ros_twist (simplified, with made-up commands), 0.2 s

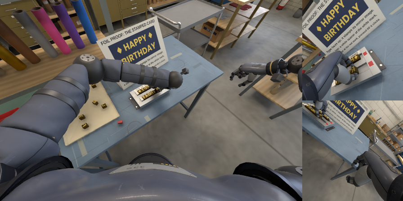R 540 -441 132, 4 3 -100, 77 64 5, 21, tips 15 22 125, 15 72 126, 7 43 74, -10 40 66, -21 39 59. L 538 -20 54, 4 3 -100, -77 -63 -5, 10, tips 15 -30 124, 15 -65 125, 6 -45 63, -10 -43 56, -22 -42 50. Base. Camera 119 2 600, 52 2 -85, 3 -100 0

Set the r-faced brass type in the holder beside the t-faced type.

right_twist: {linear: {x: 0.000, y: 0.000, z: 0.000}, angular: {x: 0.00, y: 0.00, z: 0.00}}
right_gripper: {position: 0.021}
right_thumb: {thumb_x: 0.000, thumb_y: 0.000, thumb_z: 0.000}
right_index: {index_x: 0.000, index_y: 0.000, index_z: 0.000}
right_middle: {middle_x: 0.000, middle_y: 0.000, middle_z: 0.000}
right_ring: {ring_x: 0.000, ring_y: 0.000, ring_z: 0.000}
right_little: {little_x: 0.000, little_y: 0.000, little_z: 0.000}
left_twist: {linear: {x: -0.004, y: 0.002, z: -0.013}, angular: {x: 0.00, y: 0.00, z: 0.00}}
left_gripper: {position: 0.000}
left_thumb: {thumb_x: 0.000, thumb_y: 0.000, thumb_z: 0.000}
left_index: {index_x: 0.000, index_y: 0.000, index_z: 0.000}
left_middle: {middle_x: 0.000, middle_y: 0.000, middle_z: 0.000}
left_ring: {ring_x: 0.000, ring_y: 0.000, ring_z: 0.000}
left_little: {little_x: 0.000, little_y: 0.000, little_z: 0.000}
cmd_vel: {linear: {x: 0.000, y: 0.000}, angular: {z: 0.00}}
